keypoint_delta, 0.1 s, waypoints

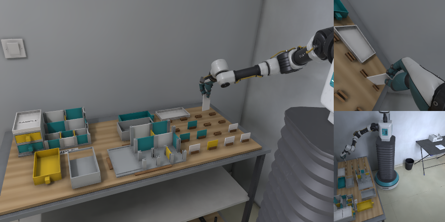R 242 536 1292, 23 96 16, -57 0 82, 0, tips 15 40 124, 23 54 125, 7 55 125, -10 41 57, -22 41 52. Base. Camera 692, 2 44 90, 100 -3 0

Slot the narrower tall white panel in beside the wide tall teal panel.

R440490422485500521475500511t502514495i499493497m499493496r500502499l501499501 B500500500
